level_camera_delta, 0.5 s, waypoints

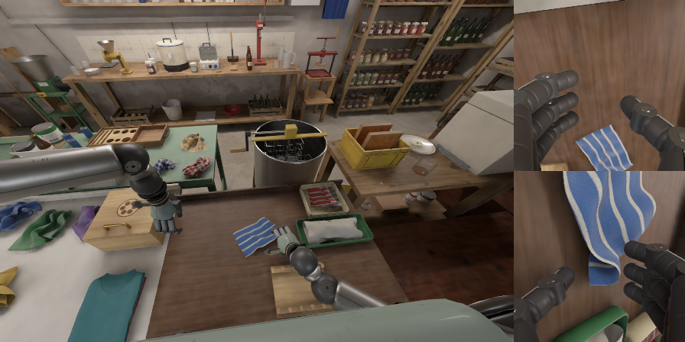R 99 732 295, -17 77 61, -21 -63 74, 47, tips 0 -33 145, 23 32 147, 0 31 147, -23 31 146. L -300 592 302, 0 100 0, 7 0 100, 40, tips 0 30 145, 23 -28 147, 0 -28 147, -23 -28 147. Base. Camera 778, 0 73 69, 100 0 0

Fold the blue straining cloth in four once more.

R483459493486478494503t500498500i500502500m500501500r500501500 L500500500500500500501t500500500i500500500m500500500r500500500 B500500500
